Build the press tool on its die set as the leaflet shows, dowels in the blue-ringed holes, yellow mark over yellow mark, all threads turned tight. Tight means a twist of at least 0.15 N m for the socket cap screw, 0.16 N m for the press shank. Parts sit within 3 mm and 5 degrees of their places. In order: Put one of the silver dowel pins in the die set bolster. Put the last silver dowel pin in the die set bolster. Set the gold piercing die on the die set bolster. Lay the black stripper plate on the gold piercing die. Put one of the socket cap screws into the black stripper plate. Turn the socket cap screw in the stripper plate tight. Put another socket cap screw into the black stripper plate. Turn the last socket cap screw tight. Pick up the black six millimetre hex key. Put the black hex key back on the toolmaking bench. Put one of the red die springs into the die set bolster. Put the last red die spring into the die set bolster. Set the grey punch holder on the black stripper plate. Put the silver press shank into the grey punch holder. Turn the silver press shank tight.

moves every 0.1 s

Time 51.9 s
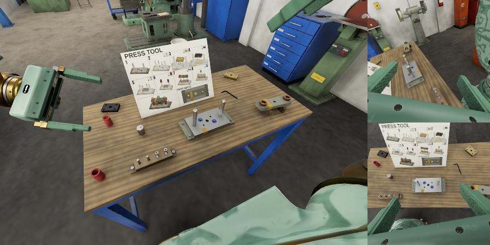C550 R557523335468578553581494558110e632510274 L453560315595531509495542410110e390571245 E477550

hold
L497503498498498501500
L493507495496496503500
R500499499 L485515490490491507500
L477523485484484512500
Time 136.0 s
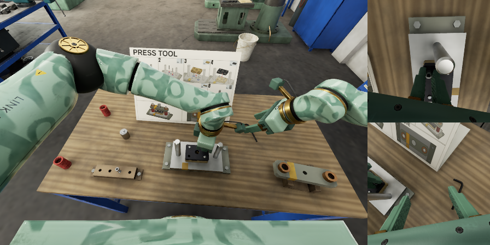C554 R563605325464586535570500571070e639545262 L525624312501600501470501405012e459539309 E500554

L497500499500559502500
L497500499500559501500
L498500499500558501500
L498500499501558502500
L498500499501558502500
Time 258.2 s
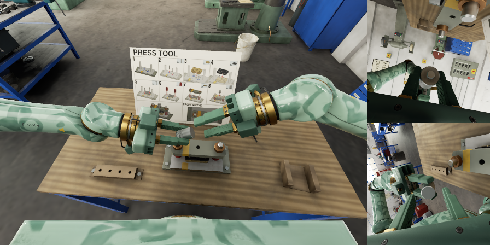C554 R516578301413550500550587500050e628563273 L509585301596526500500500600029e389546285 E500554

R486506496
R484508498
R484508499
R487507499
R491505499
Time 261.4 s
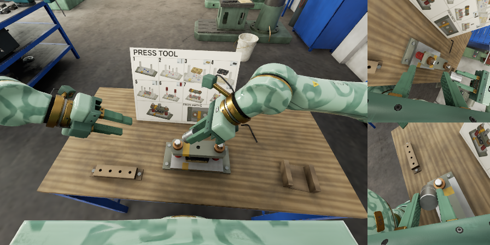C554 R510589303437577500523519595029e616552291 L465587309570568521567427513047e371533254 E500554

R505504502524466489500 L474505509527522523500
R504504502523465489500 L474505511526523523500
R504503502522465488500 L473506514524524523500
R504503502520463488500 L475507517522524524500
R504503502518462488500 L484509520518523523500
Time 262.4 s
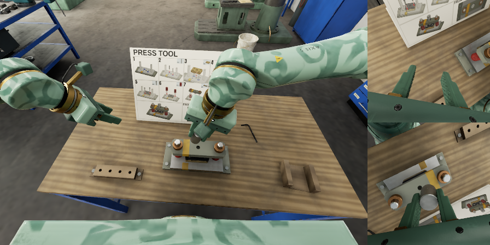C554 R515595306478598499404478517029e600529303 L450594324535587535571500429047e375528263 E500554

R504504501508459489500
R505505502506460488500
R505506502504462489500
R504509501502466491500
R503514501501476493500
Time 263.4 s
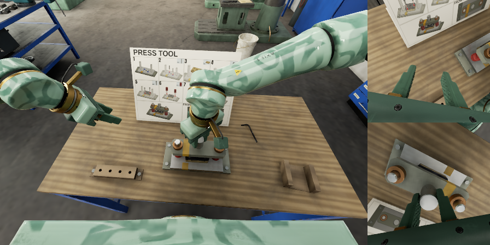C554 R518607307500600500419500442029e584524307 L450594324535587535571500430047e375528263 E500554

R500499499
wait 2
R501500499
R501501499499500500500
R500502499
R500502499
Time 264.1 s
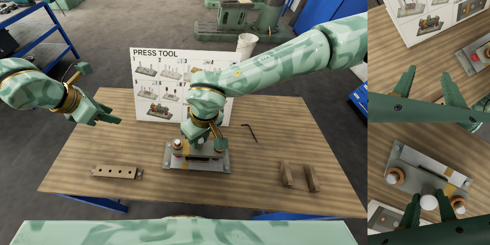C554 R518608307500600499419500442029e584524308 L450594324535587535571500430047e375528263 E500554

R500502499
R500503499
R500503499
R500499499
hold
hold
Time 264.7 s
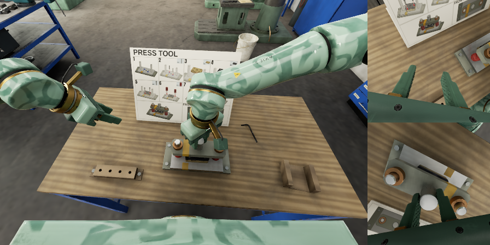C554 R518609306500600499419499442029e584525308 L450594324535587535571500430047e375528263 E500554

hold
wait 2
R500500499500525500500
R500500499500550500500
R500500499500558500500
R500500499500559500500
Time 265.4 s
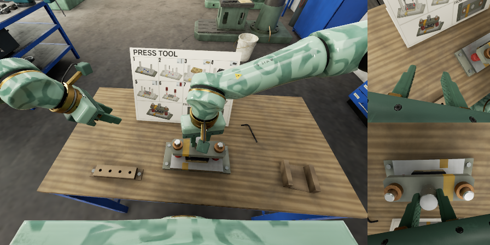C554 R518609306500600499401500486029e586528308 L450594324535587535571500430047e375528263 E500554

R500500499501559500500
R500500499501559500500
R500500499500559500500
R500500499500558499500
R500500499500558499500
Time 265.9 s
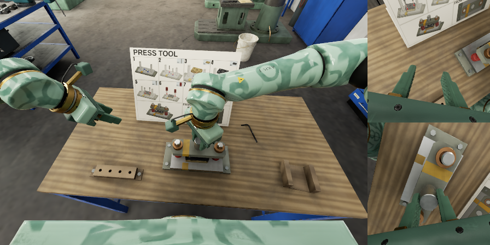C554 R518609307499600499455501589029e588536308 L450594324535587535571500430047e375528263 E500554

R500500499500559499500
R500500499500559499500e502519499
R500500499500559499500
R500500499500558499500
R500500499500558499500
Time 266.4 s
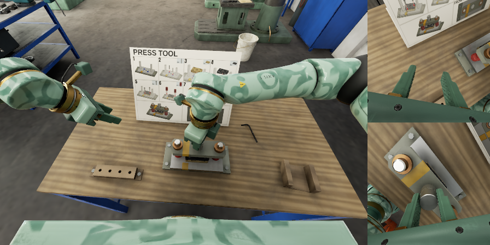C554 R518608307500600499552501586029e590546307 L450593324535587535571500430047e374528263 E500554

R500500499500559499500
R500500499500559499500
R500500499500559499500
R500500498500559499500e499522495
R500500498500558499500
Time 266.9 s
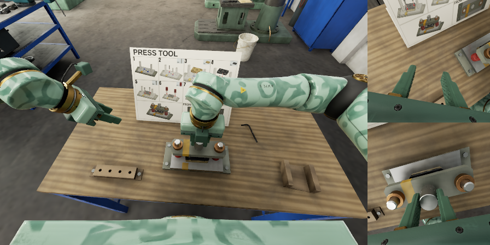C554 R518609307500600499598500479029e590556305 L450593324535587535571500430047e375528263 E500554

R500500498500558499500e498515496
R501500498500559499500e499507498
R501500498500559499500e499502500
R501500498500558499500e499502500
R501500498499550499510
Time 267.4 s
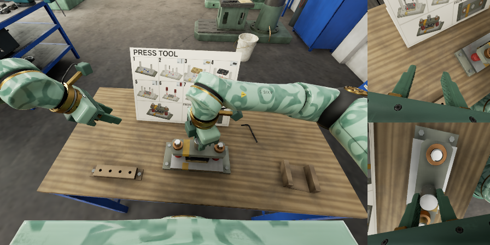C554 R518609307499600499524499403029e590561303 L450594324535587535571500430047e375528263 E500554

R501500498499508499509
R500500499500464499500
R500500500500445500500
R500499500499441500500
R500499500500441500500
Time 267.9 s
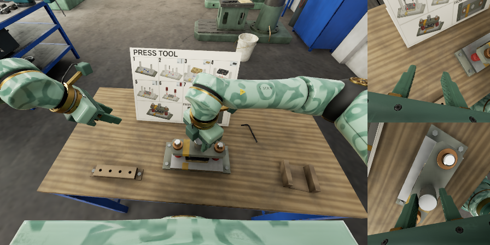C554 R518609306501600499569499428038e590555305 L450594324535587535571500430047e375528263 E500554

R500499500500442501500
R500499499499442501500
R500499500500442500500
R500499500500442500500
R500499500499441500500
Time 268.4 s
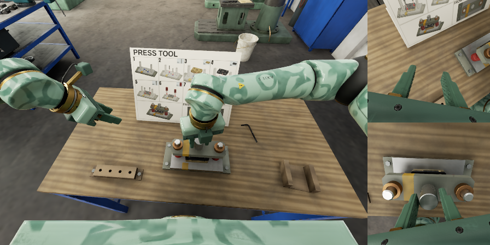C554 R518609306501600499598500520038e589544307 L450594324535587535571500430047e375528263 E500554

R500500500499441500500
R500500500500442501500
R500499499500442501500
R500499499500442500500
R500499500500441500500
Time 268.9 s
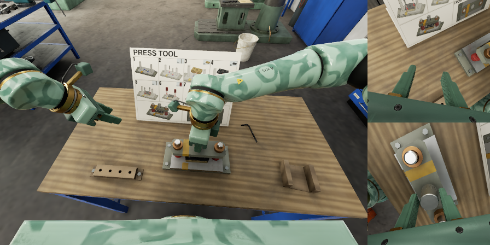C554 R518609306500600500513500599038e587535308 L450594324535587535571500430047e375528263 E500554

R500499500499442500500
R500499500499442500500
R500499500500441500500
R500499499500441500500
R500500499499442500500e497492500
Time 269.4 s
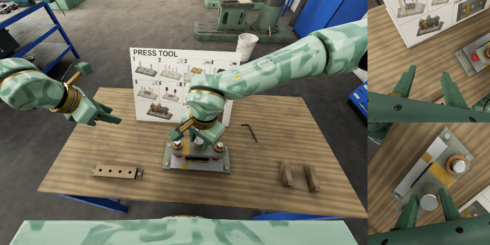C554 R518609306500600500416500554038e585526308 L450594324535587535571500430047e375528263 E500554

R501500500499442500500
R501499500500441500500
R500499499500441500500
R500500499500446500500
R500499500500467500500
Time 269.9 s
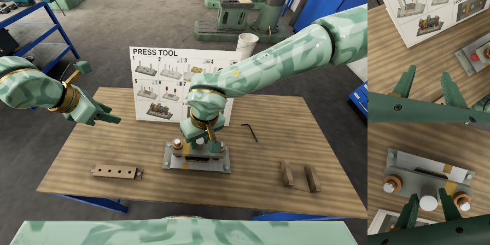C554 R518608306500600499413499450038e583520307 L450593324535587535571500430047e374528263 E500554

R500499500499489500500
hold
hold
R500500499500525500462
R500500499500550499500
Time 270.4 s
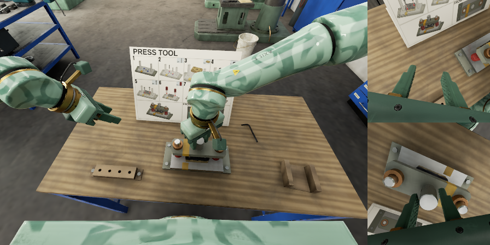C554 R518608306500600499411499455030e583521307 L450593324535587535571500430047e374528263 E500554

R500500499500558499500
R500500499500559499500
R500500499500559499500
R500500499500559499500
R500500499500559499500
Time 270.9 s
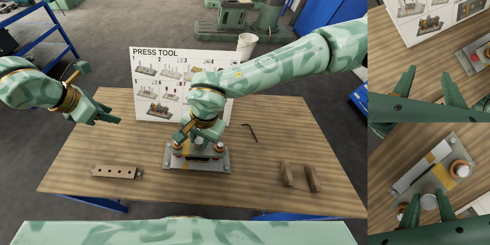C554 R518608306499600499421500561029e586527308 L450593324535587535571500430047e374528262 E500554

R500500499500558499500
R500500499499558499500
R500500499499559499500
R500500498499559499500
R500500498499558499500
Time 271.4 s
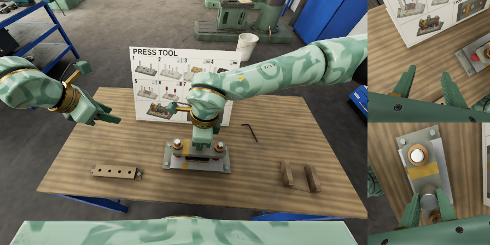C554 R518608306499600499521501598029e588534308 L450593324535587535571500430047e374528262 E500554

R500501498498558499500
R500501498498559499500
R500501498499559500500
R500501498499559500500e505522496
R500501498498558500500
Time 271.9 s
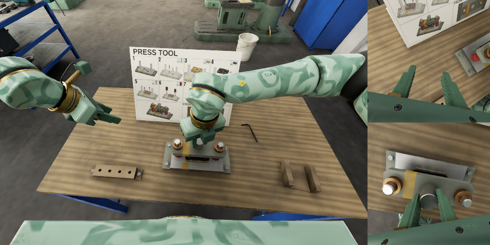C554 R518609306500600499597501524029e590544307 L450593324535587535571500430047e375528263 E500554

R500501498499558500500
R500501498499559500500
R500501498499559500500
R500501498499559500500
R500501498499558500500
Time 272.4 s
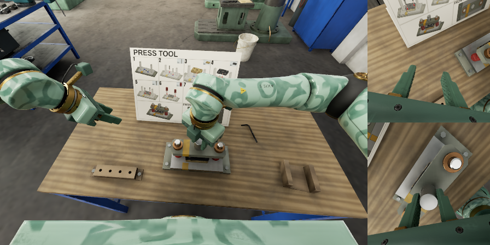C554 R518609307500600500572500430029e591555305 L450594324535587535571500430047e375528263 E500554

R500501498499558500500
R500501498499550500510
R500501498499509500509
R500500499500464501500
R500499500500445501500
